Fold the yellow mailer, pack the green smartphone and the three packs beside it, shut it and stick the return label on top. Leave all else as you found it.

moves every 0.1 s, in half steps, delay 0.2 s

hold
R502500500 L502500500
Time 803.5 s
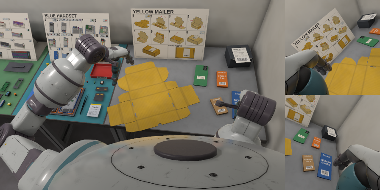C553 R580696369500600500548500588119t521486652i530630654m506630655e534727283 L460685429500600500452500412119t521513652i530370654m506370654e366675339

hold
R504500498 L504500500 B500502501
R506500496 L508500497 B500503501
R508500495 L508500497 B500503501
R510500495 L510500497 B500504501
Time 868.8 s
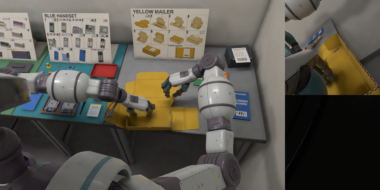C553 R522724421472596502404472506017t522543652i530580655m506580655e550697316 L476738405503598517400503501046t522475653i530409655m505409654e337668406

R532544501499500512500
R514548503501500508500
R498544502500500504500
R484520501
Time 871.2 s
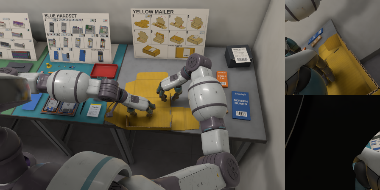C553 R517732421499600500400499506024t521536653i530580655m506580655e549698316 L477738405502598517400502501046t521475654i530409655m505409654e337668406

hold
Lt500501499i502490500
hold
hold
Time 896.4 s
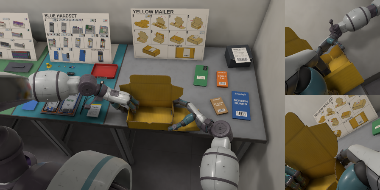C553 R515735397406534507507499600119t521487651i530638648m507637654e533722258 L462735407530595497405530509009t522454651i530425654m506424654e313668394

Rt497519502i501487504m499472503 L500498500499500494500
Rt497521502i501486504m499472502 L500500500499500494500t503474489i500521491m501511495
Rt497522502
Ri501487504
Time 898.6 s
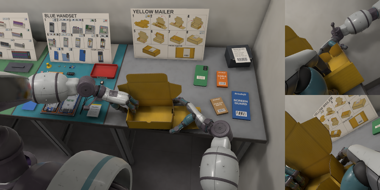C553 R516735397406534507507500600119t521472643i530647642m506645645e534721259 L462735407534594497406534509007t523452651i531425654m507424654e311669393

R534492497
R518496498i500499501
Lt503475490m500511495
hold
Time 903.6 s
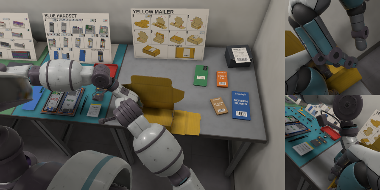C553 R459718385490599499487500599019t521539653i530578655m506578654e536720285 L464736408500600500403500524006t523454651i529427653m506427653e329661406

R503506506500496500500
R505512510500492500500
R507514509500494500500
R505514508500496500500
R502516504
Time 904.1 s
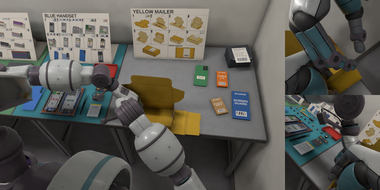C553 R460720387490600499483500599018t521539653i530578655m506577654e537719285 L464736408500600500403500524006t523454651i529427653m506427653e329661406

R500514502m500501501
R500510500498500502500
hold
hold
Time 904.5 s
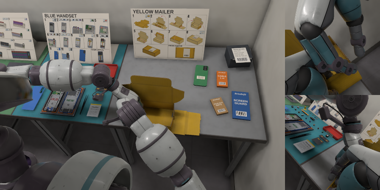C553 R460723387490600499481499598018t521539654i530578655m506576654e537719283 L464736408500600499403500524006t523453651i529427653m506427653e329661406

R500508502
R500512502m500503502
hold
Lt503470487i500520493m501508498
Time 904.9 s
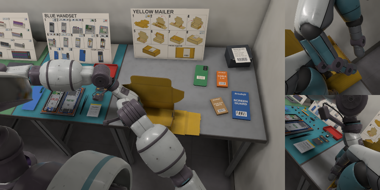C553 R460723387490599499481499598018t521539654i530578655m506575653e537719283 L464736408500600499403500524005t523453651i529427653m506428653e329661406

Rm500505503
hold
Rm500506503
R498514498
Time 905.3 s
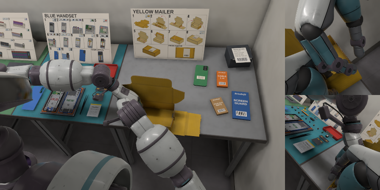C553 R460723387490600500481498598018t521539654i530578655m506575653e537719283 L464736408500600499403500524003t523452651i530429654m506428653e329661406

R498520498m499507503
R498524498m499508504
R500530500
R500534500m499509506
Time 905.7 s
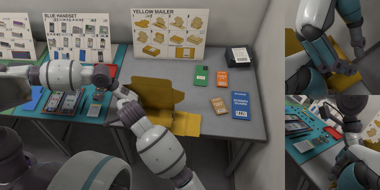C553 R460723387490600500482498598017t521539654i530578655m506575652e537719282 L464736408500600499403500524003t523452651i530429654m506428653e329661406

R500538498m499511507
R500540496m499513508
R500544496
R500546496m499515509
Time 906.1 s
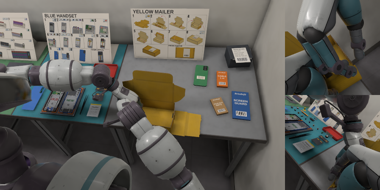C553 R460724388490600502481496598016t521539654i530578655m506573650e537719281 L464736408500600499403500524003t523451651i530428654m506428654e329661406

Rm499516510 L502500500
Rm499517511
Rm499518511
Rm499520512 Lt502474489i499519492
Lt501481492i499514494m500505497
Rm499521512 Lt501487495i500510496m500503498
Lt500490497i500508497m500502499
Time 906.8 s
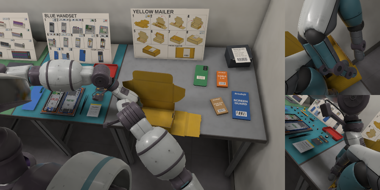C553 R460725388491600503481496598016t521538654i530578655m506572649e537719281 L464736408500600499403500524003t522452651i529428654m506428654e329661406

Rm499522512 Lt500492498i500507498m500502500
Lt500494498i500506498m500501500
Lt500495498i500505498
Rm498523512
Lt500495499i500504499m500501500
hold
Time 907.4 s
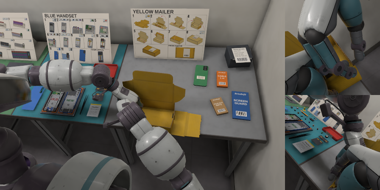C553 R460724388491600503482496598016t521538654i530578655m506572650e537719281 L464736408500600499403500524006t522453652i530427654m506427654e329661406

Rm498524512
R502542496 Lt501493498i500506498m500503499
R502532496 Lt502482493i500513495m500506497
R502518498m499524512 Lt503471487i499521491m500510495
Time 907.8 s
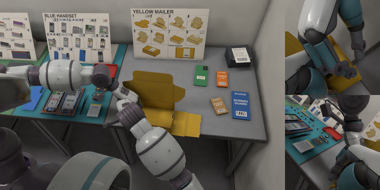C553 R460724388491600502481496598016t521538654i530578655m506573650e537719281 L464736408500600499403500524006t522453652i530427654m506427654e329661406

R504506498m499525511 Lt504470486i499521491
R508494497t500499500i500501500m499525509 Lm501510496
R528482496500498500500t500495500i500504500m499527507 Lt504470486i500521491
R552476494506494499500m499522503
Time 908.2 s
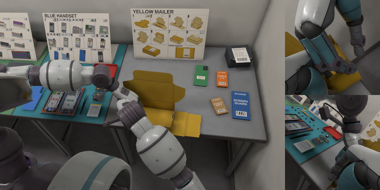C553 R461722386490600500482499598022t521538654i530578655m506583658e538719282 L464736408500600499403500524003t522452651i529428654m505428654e329661406

R582474495514490497500i500503500m498514501 L498504496502504500500
R608474497520488496500m497507500 L496508494504508498500
R620480498522488500500m496503499 L493512493506508496500
R614492490522486504500m497500498 L495506492507508493500t503476490i500517493m500509496
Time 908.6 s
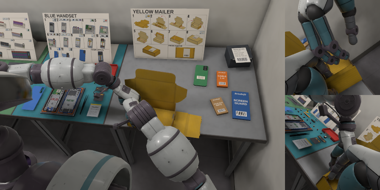C553 R476717385494599509471490595036t521534653i530582655m507599661e552708271 L464735409497600497403498525003t522451651i529428654m506428654e331660407

R603498479523484508500m500485496 L496502498504506496500t501491497i500507498m500503499
R596504472523482510500m501482495 Lt499500500i499500500m500499500
R582506471521484510500m501486495 Lt499500500i499499500
R566506476517486511500e547384436 Lt500500499m500499500
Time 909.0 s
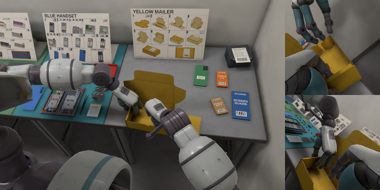C553 R498715381488596524460473588032t521534654i530582655m505589657e570683246 L464736408500600500404500529005t522453652i530427654m506427654e330660406

R557506481513486511500m500498499e532406455 Lt500500499i500499500m500499500
R553508481513488509500e532402471 Lt500502500i500498500m500497500
R551508482513490507500e524414480 Lt500507500i501493500m500492500
R547508486511492507500e502470474 Lt500513501i501488500m500488500
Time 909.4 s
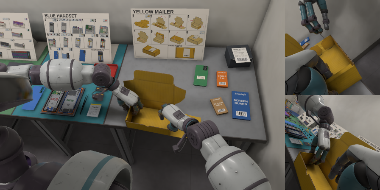C553 R511715377478592533453460579028t521534654i530582655m506583654e579660236 L464736408500600500404500529010t522455652i529425654m506425654e330660406

R543506488509492507500e476532460 Lt500514501i501488500m500491500
R539508485508490505500e458568453 Lt500507501i501491500m500496500
R539504485510490505500e450576456
R550514480515492509500e442582455 L500484498504498500500i500502500m500501500
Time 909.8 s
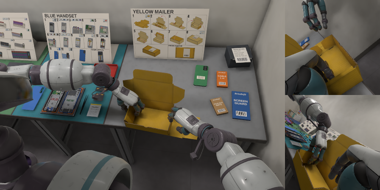C553 R520716374472588539450452572028t521534654i530582655m506582655e575662228 L464736408500600500404500529036t522469653i530411654m506414654e330661406

R568532470519492512500e426596452 L497460494510494497500i499505500
R573546462521494516500e406614456 L503438494512492495500t500504500i499500500m500496500
R567560458524500518500e395616467 L515432491510494495500t500508500i500495500m500491500
R551578463521504516500e400602480 L535450485507496493500t500512500i500490500m500489500
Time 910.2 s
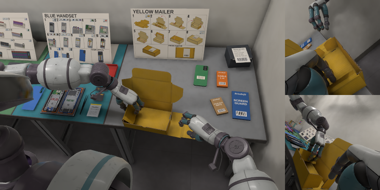C553 R533721369462578549451438562028t521534654i530582655m506583655e558683218 L464727407502600506403501525036t521470653i530414654m506413654e327657406

R532584475515506513500e417582495 L563470483509496487500i500492500
R515570487509506509500e442554503 L571500480509496487500
R504538496 L557532483510496495500
L537556489508496501500
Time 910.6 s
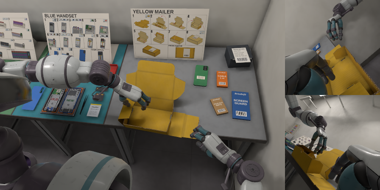C553 R541736362456567560461425554028t521534654i530582655m506582654e540702215 L475720404509599512403506522058t521481653i530404654m506403654e333658408

L515580493505496508500
L500592500503498508500t502504501
L497606506498500502500t505503502e505544488
L503506512498500498500t510503503e496500498
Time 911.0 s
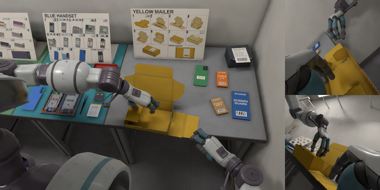C553 R541737361457567561461425554028t521534654i530582655m506582654e539702216 L481724401502598519402498519057t514480651i530403654m506403654e343661410

Lt514502504
Lt512503503
Lt504502501
Lt502506501
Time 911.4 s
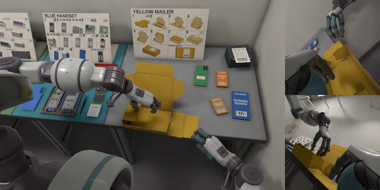C553 R542738363456567560461426555028t521534654i530582655m506582654e539702216 L482724402499598519402496519054t524477653i530403654m506402654e345659411

L496510498t502508501
Lt502507501
Lt502507500
Lt501507500
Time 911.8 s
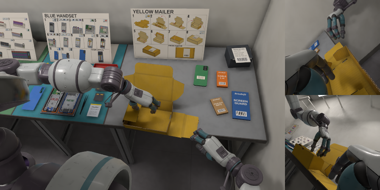C553 R541737362457567560461426554028t521534654i530582655m506582654e539702216 L482723402502598519402498519056t523479654i530403654m506402654e344660410

R500496500t500499500i500501500m500501500
R502472498498502502500t500495500i500505500m500505500 Lt500507500
R502452498494504504500t500492500i500508500m500508500
R499456506487506507500t500490500i500511500m500510500
